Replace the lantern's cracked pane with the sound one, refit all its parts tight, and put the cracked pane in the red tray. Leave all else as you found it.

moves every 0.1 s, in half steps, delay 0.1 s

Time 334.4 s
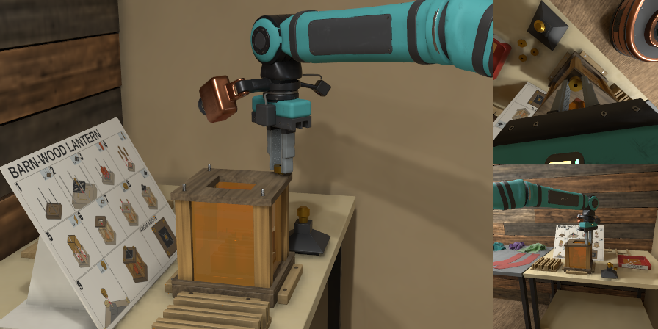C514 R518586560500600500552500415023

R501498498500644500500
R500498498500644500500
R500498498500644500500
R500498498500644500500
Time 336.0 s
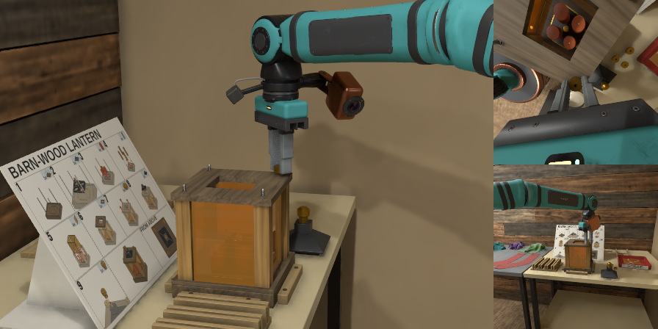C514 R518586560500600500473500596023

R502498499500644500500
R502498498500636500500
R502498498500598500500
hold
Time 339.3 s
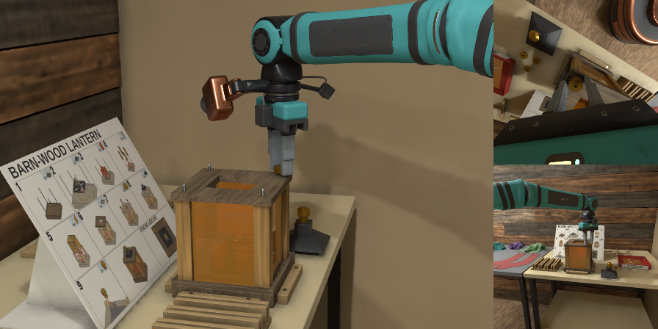C514 R518587560500600500561500420033

R500498497498358499500
R502498499500358500500
R501496497500364500500
R501496497500394500500
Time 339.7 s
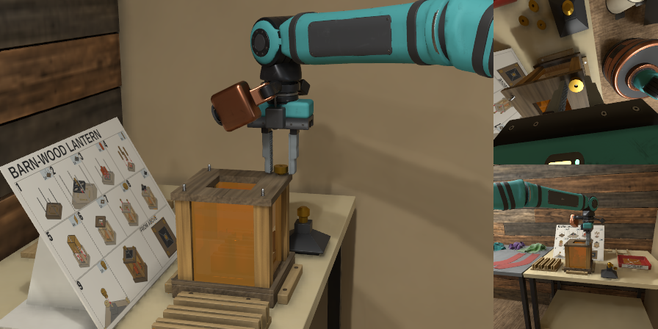C514 R518587560500600500599500489033

R502498496500432500480
R502498498500478500500
R502498498500516500500
R500498498498564500500
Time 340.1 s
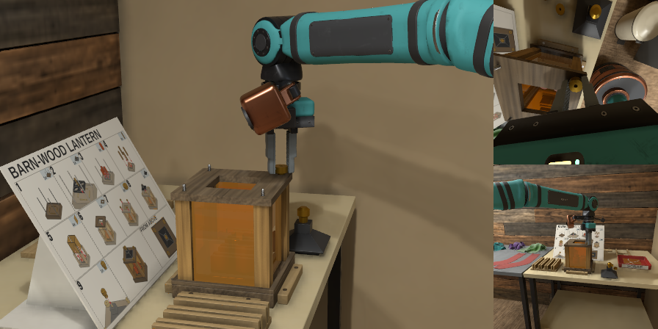C514 R518587560500600500599500517023

R500498498498604500500
R500498498500630500500
R502498498500640500500
R501498497500642500500
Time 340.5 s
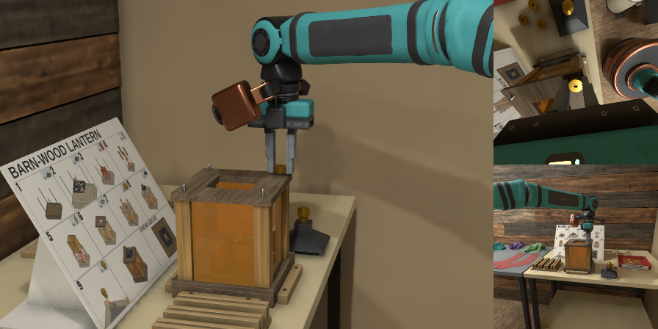C514 R518587560500600500592500461023

R501498497500644500500
R500498497500644500500
R501498498500644500500
R501498498500644500500
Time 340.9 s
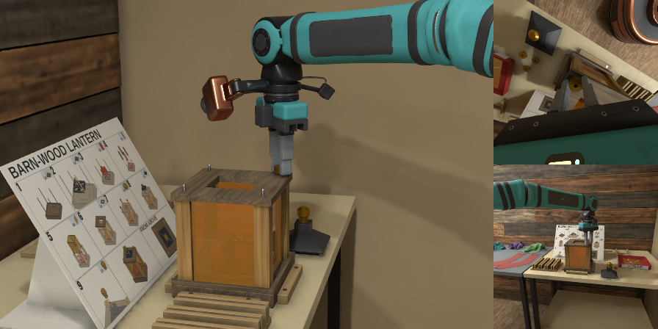C514 R518587560500600500534500406023

R500498498500644500500
R500498498500644500500
R502498498500644500500
R501498497500644500500
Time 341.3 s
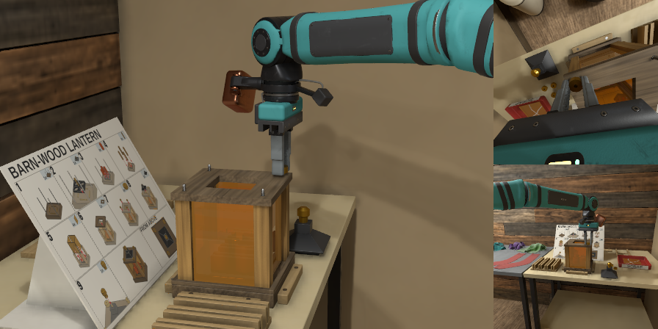C514 R518587560500600500453500412023

R501498497500644500500
R501498499500644500500
R501498498500644500500
R501498498500644500500
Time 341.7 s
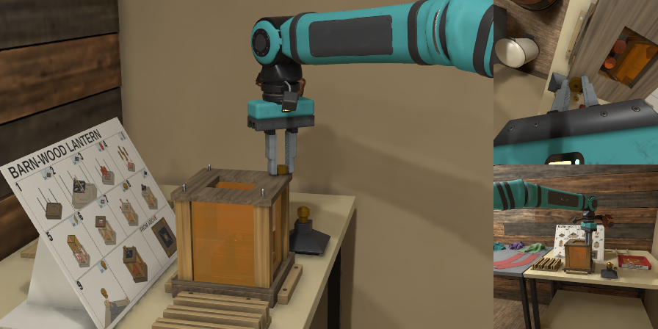C514 R518587560500600500403500475023

R500498498500644500500
R502498498500644500500
R501498498500644500500
R501498497500644500500
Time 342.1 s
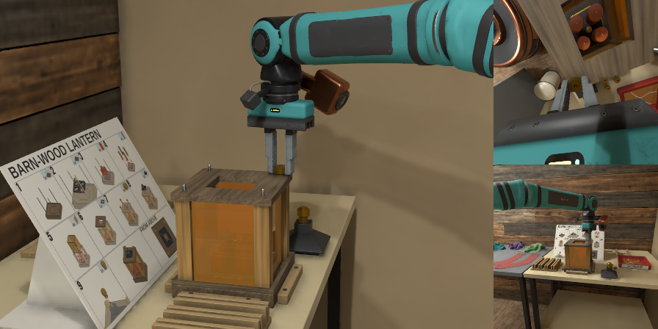C514 R518587560500600500422500563023

R502498499500644500500
R501498498500644500500
R501498498500644500500
R501498498500644500500
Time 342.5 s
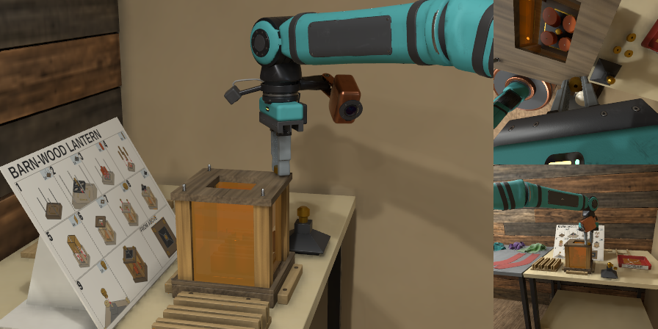C514 R518587560500600500484500599023

R502498498500636500500
R502498498500596500500
R501498497500552500500
hold
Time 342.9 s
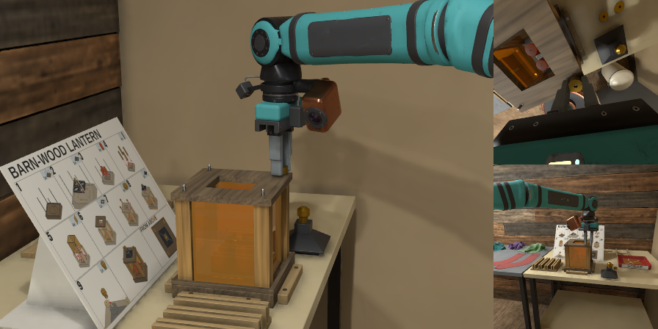C514 R518587560500600500553500585023

hold
hold
hold
R501498497500494500510
R501498497501480502500
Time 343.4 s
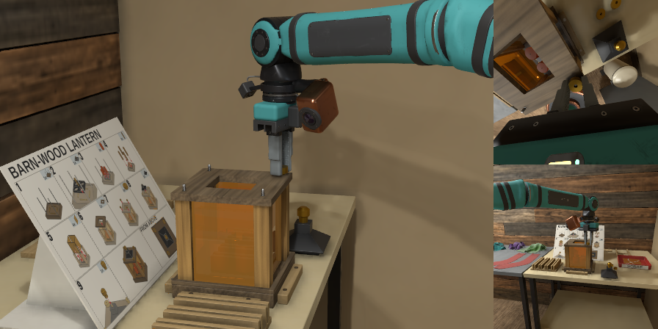C514 R518587560500600500554500584023

R501498497501442502500
R502496496500402500500
R503496496500374500500
R501496497500362500500
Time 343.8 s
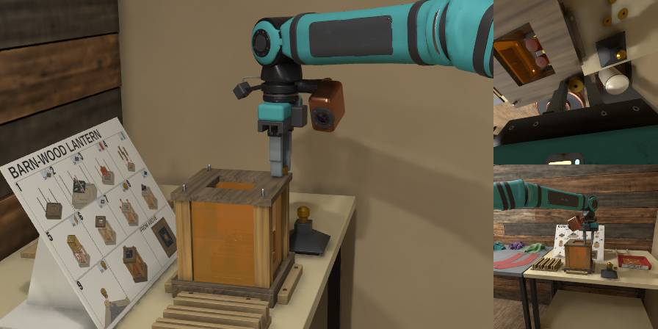C514 R518587560500600500531500595033

R500496498500358500500
R500496498502356500500
R501498498502356501500
R502498496502358501500
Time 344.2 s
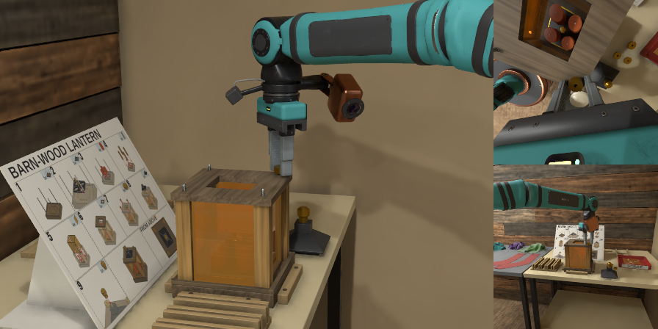C514 R518587560500600499453501588033

R503496497502358501500
R500496497503358500500
R501496497503358501500
R501498498502358500500
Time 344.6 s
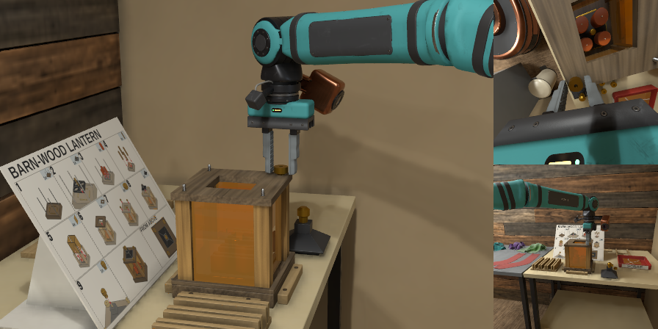C514 R518587560500600500401500515033

R502498498500356500500
R500498498500356500500
R501496498500356500500
R502496497502358501500
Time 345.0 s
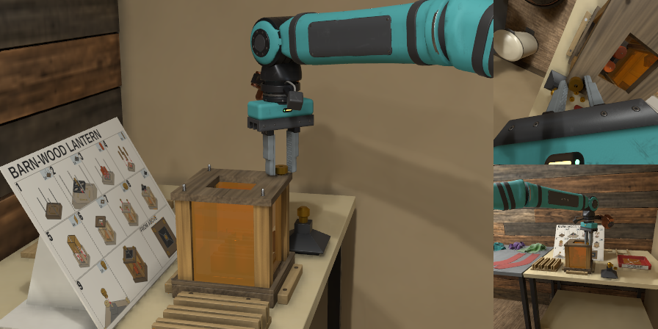C514 R518587560500600500422500437033

R501496496501358501500
R501496497499358503500
R501498497498358501500
R502498498500358500500
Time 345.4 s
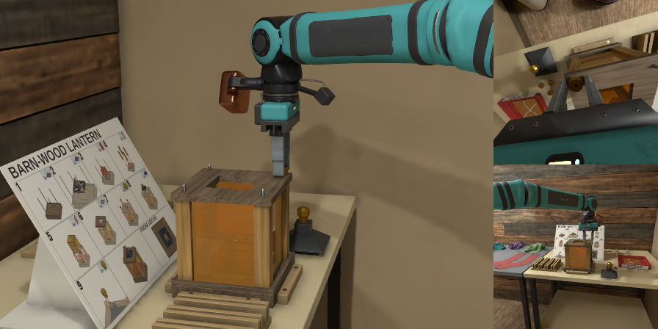C514 R518587560500600500493500400033

R502498498500358500500
R500496498500356500500
R501496498500356500500
R500496497500358500500
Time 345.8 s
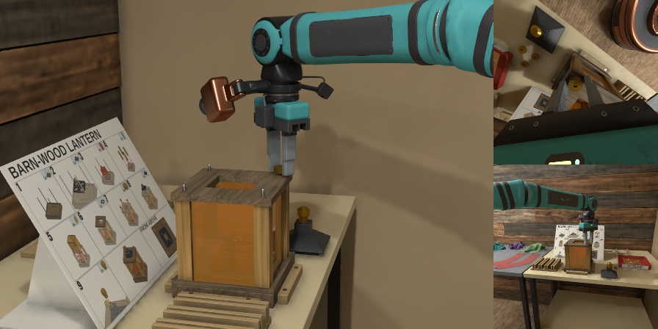C514 R518587560500600500560500420033

R500496497500358500500
R501496497500364500500
R501498497500394500500
R502498498500432500480
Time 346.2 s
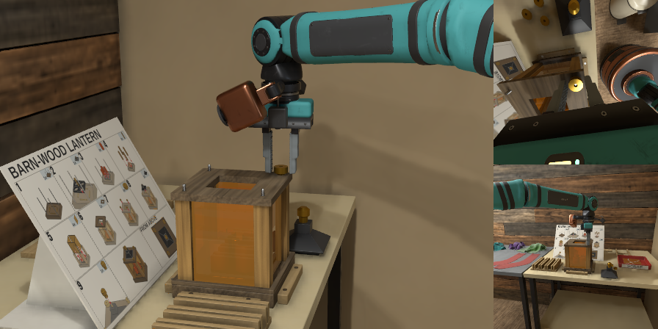C514 R518587560500600500600500498033

R502498498500478498500
R500498498500516498500
R500498498500560500500
R500498498500594500500
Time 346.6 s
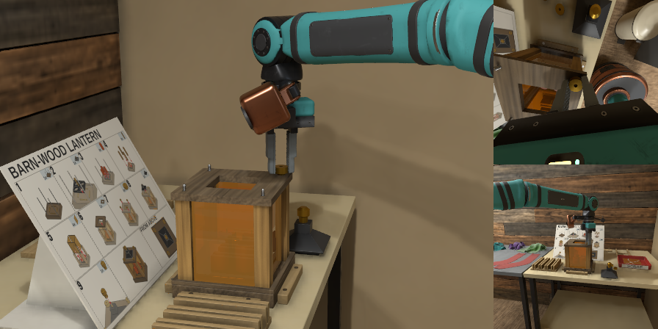C514 R518587560500600500599500515023

R500498498500618500500
R502498498500628500500
R501498498500630500500
R501498497500630500500
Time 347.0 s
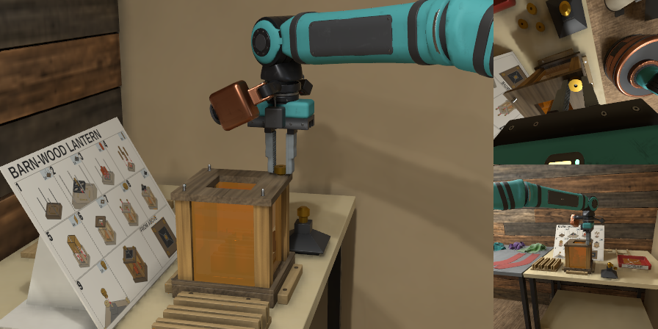C514 R518587560500600500586500448023

R500498497500630500500
R500498497500630500500
R501498498500630500500
R501498498500630500500
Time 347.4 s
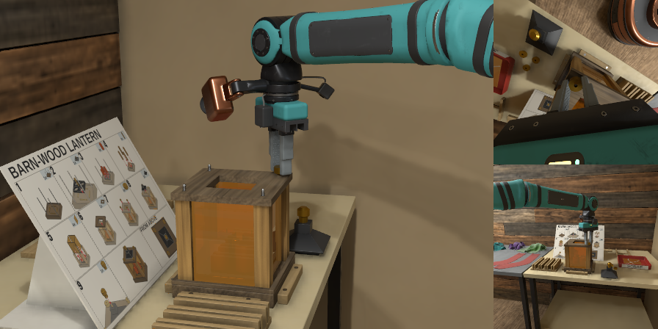C514 R518587560500600500527500404023

R500498498500630500500
R500498498500630500500
R502498498500630500500
R501498497500630500500
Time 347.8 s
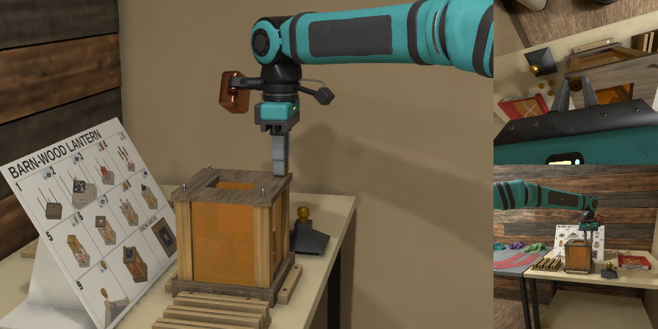C514 R518587560500600500463500407023

R501498497500630500500
R500498497500630500500
R501498498500630500500
R501498498500628500500
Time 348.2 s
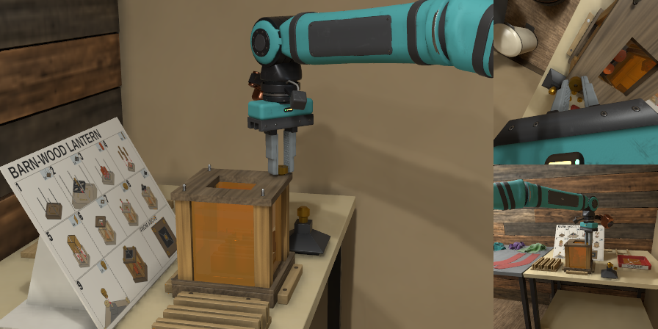C514 R518587560500600500406500466023

R501498498500610500500
R500498498500588500500
R500498498500572500500
R502498498500564500500
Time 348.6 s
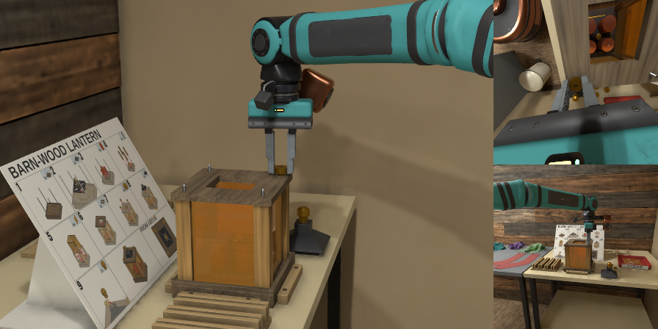C514 R518587560500600500404500526023

R501498497500564500500
R501498497500564500500
R501498497500564500500
R501498497500562500500
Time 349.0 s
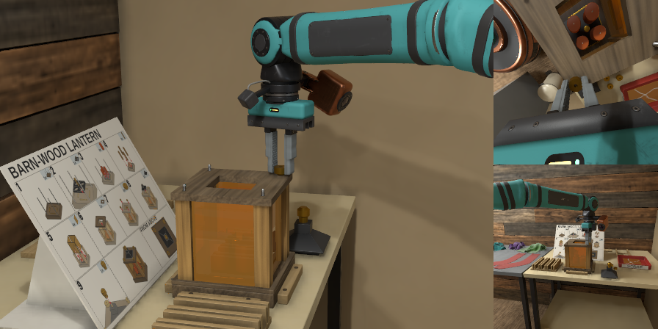C514 R518587560500600500419500559023

R500498497500550500500
R500498497500494500500
hold
hold
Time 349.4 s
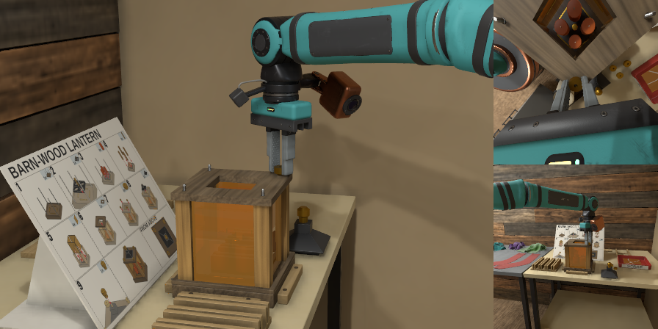C514 R518587560500600500434500575023

hold
hold
R501498499500496500515
hold
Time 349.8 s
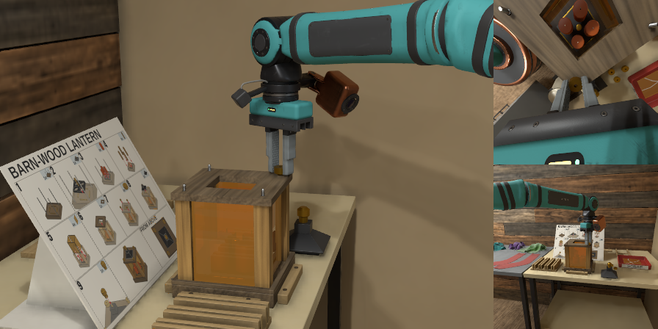C514 R518587560500600500427500568023

hold
R502496496
R502492496
R502474496
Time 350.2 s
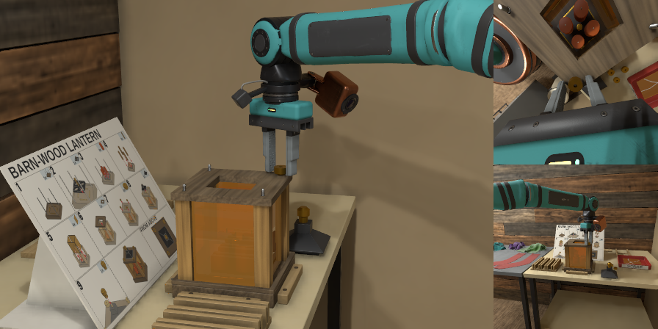C514 R518587560500600499426501567038

R500450497
R499436501501496501500
R495438510500488500503
R485464534500470500500
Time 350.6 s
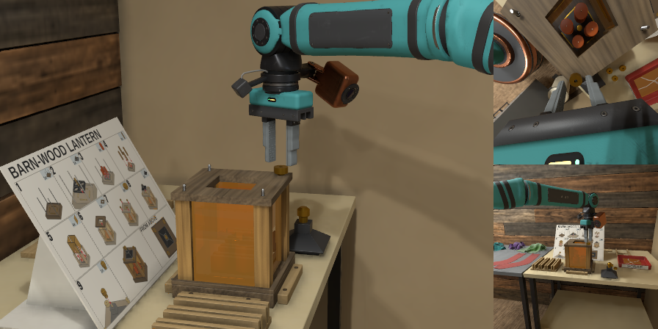C514 R518580560500600500425500566038

R472494563500450500500
R462528588500432500500
R457550601500422500500
R455566603501418502500
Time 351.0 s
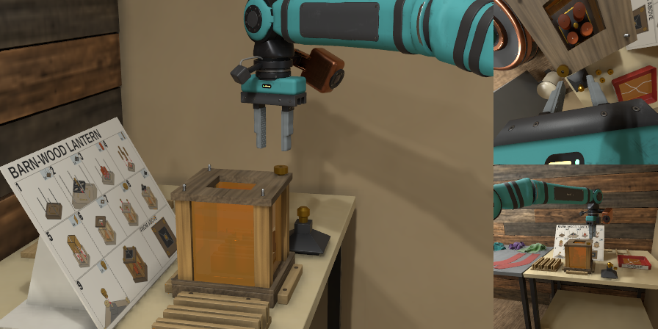C514 R514578569500600499412500547041

R455576602503416501500
R458584599502414501500
R459588595502414500500
R462594590502414500500
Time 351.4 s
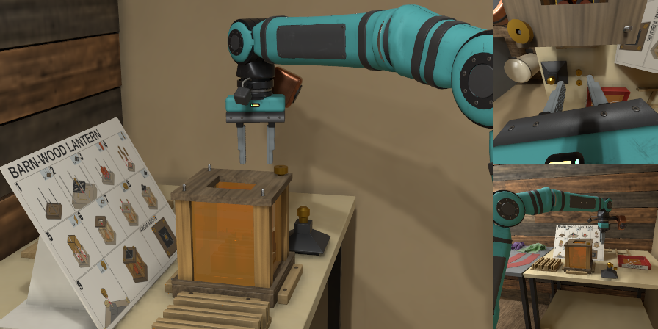C514 R507591586500600499400500501041

R463598584502416500500
R469606570501416502500
R475608559501420503500
R484594537502438501500
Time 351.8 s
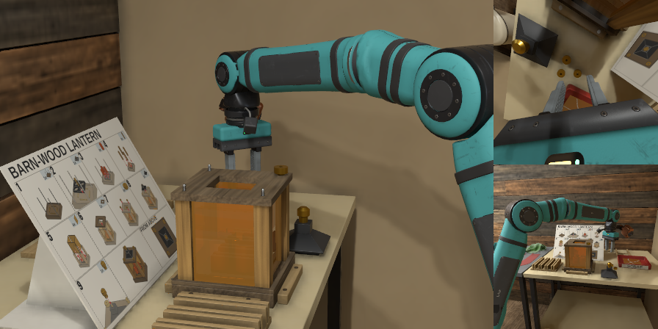C514 R500610602500600500415500448041

R492574519502460501500
R498544506502480501500
hold
hold
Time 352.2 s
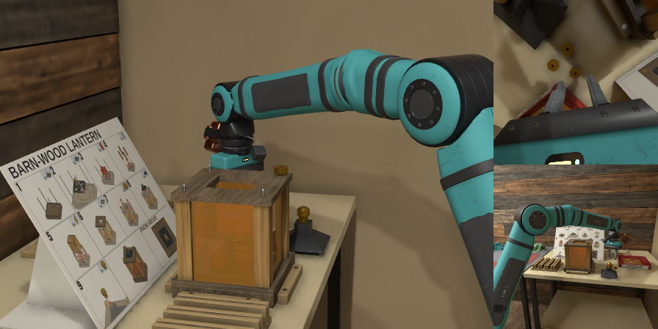C514 R498622606500600500429500430041

hold
hold
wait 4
R501518496500500500497
R504540496
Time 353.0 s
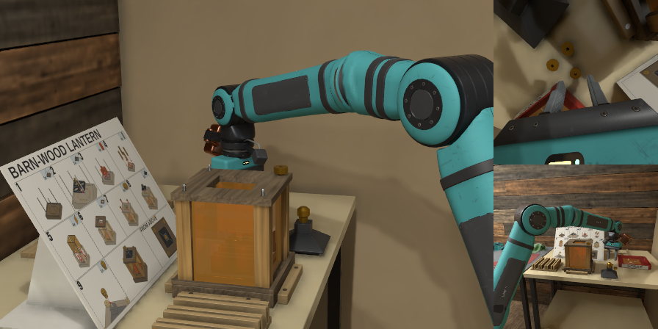C514 R498623606500600500430500429040

R503552497
R503550497
R501538499
R503532497
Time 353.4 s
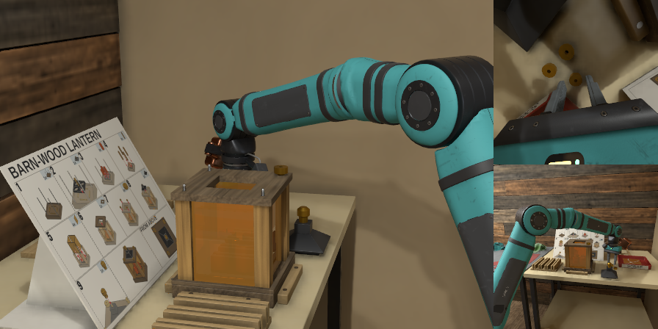C514 R499631606500600500430500429038

R501518499
R500508497
hold
R500498497500500500475
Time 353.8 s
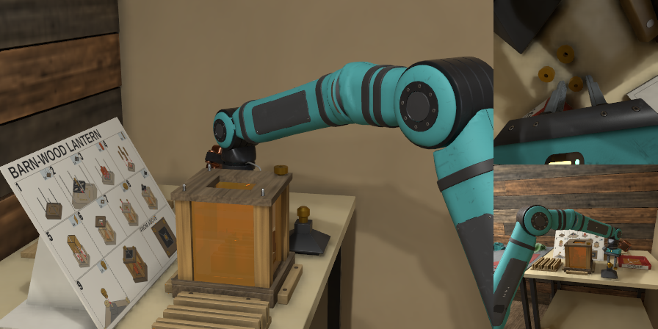C514 R498634606500600500430500429038

hold
hold
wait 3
R501470499
R500442494
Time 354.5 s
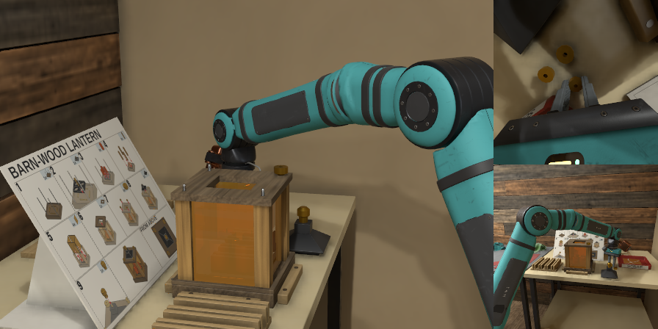C514 R498634606500600500430500429023

R496404482
R490384465500498500500
R484376450500490500500
R482378445500474500500
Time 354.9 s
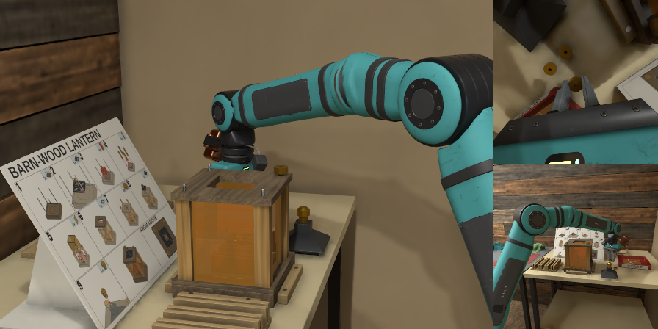C514 R498620603500600500430500429023

R481396446500442500500
R483410451500410500500
R485422454500388500500
R486426455500378500500
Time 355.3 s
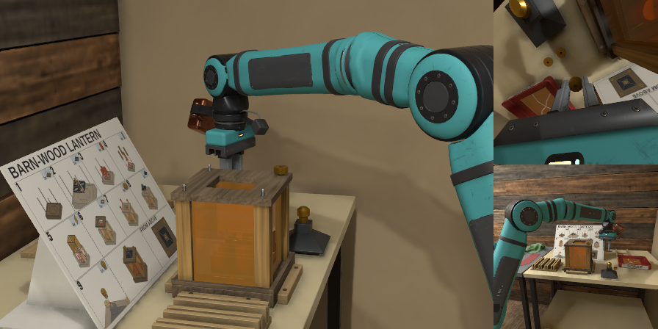C514 R495604596500600500451500413023

R486426454500376500500
R486426454500374500500
R485428454500374500500
R483430452498374500500
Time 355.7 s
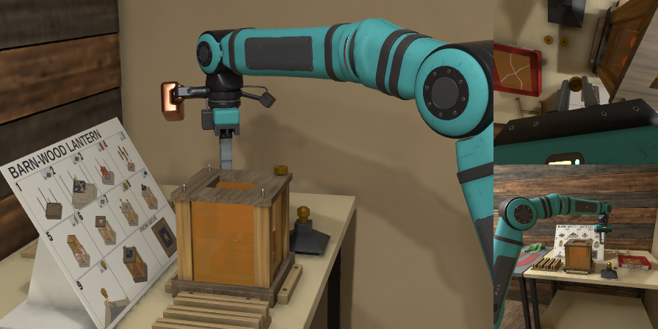C514 R492593588500600501520501402023

R484432450498376499500
R483432449498376499500
R483436445500376500500
R483440443500376500500
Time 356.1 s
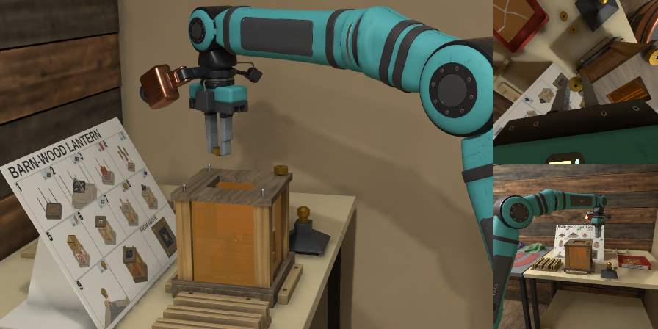C514 R489582581500600500580500440023

R483456444500386500500
R483474447499400498500
R488500461500418498500
R493514476498436498500
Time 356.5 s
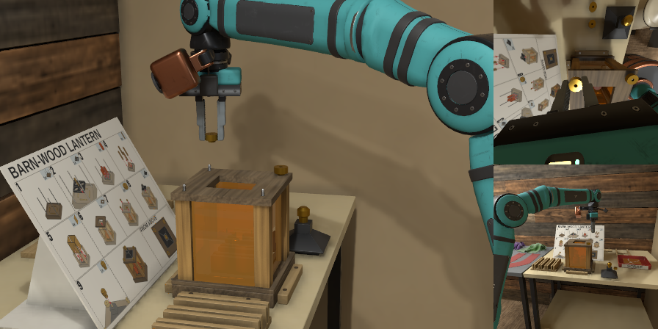C514 R486574572500600501600500502023

R498516489498460500500
hold
hold
R501498496
